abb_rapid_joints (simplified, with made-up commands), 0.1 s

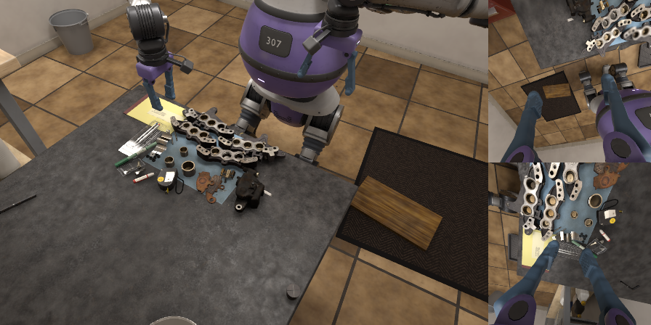R joints 91 18 -86 70 -90 94 -41, 582 -103 195, -1 0 -100, 100 5 -1, 37. L joints 119 55 -100 112 -70 97 -124, 423 265 309, 0 0 -100, 0 -100 0, 100. Torso joints 158. Camera 1040 436 740, -55 -34 -76, -54 84 2
T_ROB_R: MoveAbsJ [90.8,17.7,-86.2,69.6,-90.5,94.3,-40.9], v10, fine, tool0;
T_ROB_R: g_MoveTo 37.0;
T_ROB_L: MoveAbsJ [118.9,55.0,-99.8,111.5,-69.6,97.0,-123.6], v10, fine, tool0;
T_ROB_L: g_MoveTo 100.0;
Set_torso [158.4];

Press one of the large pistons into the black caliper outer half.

T_ROB_R: MoveAbsJ [90.5,16.3,-86.2,67.1,-91.0,93.6,-33.0], v100, fine, tool0;
